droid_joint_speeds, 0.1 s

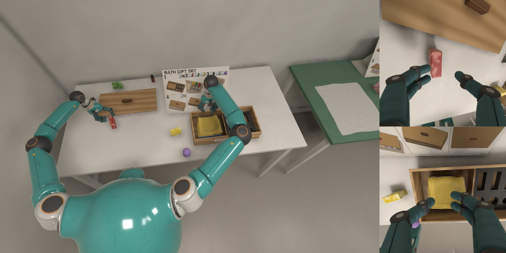R joints 80 74 -60 76 -87 94 -70, 529 -412 174, 1 1 -100, 0 -100 -1, 30, tips 0 -24 145, 12 23 147, -12 23 147. L joints 83 50 -67 60 -78 76 -54, 610 205 100, 5 -33 -94, 18 -93 33, 46, tips 0 32 145, 12 -31 146, -12 -31 147. Torso joints 476. Base. Camera -107 -244 1101, 50 -5 -86, -12 -99 -2

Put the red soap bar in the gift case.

[0.00, 0.00, 0.00, 0.00, 0.00, 0.00, 0.00, 0.76, 0.000, 0.000, 0.000, 0.000, 0.000, 0.000, 0.000, 0.000, 0.000, -0.10, -0.13, -0.03, -0.18, -0.04, -0.12, -0.08, 0.63, 0.000, 0.000, 0.000, 0.000, 0.000, 0.000, 0.000, 0.000, 0.000, 0.000, 0.000, 0.000, 0.00]
